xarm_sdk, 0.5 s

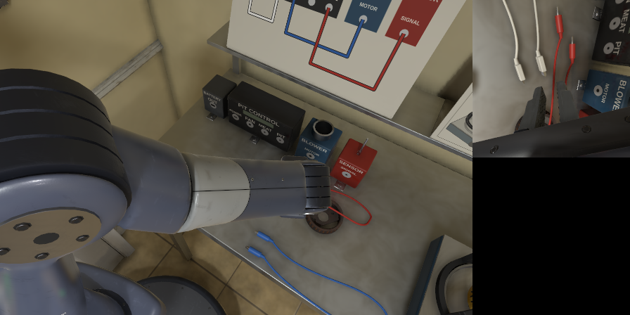R 444 -281 79, 44 11 -89, 87 21 45, 18. Base. Camera 126 -275 671, 51 17 -84, 31 -95 -1
arm.set_servo_cartesian([443.8, -280.7, 78.6, 153.0, -0.1, 103.5])
arm.set_gripper_position(143)
base.move(0.0, 0.0, 0.0)

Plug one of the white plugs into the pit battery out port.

arm.set_servo_cartesian([443.1, -265.8, 55.7, 150.2, -0.4, 97.9])
base.move(0.1, -0.1, 0.0)
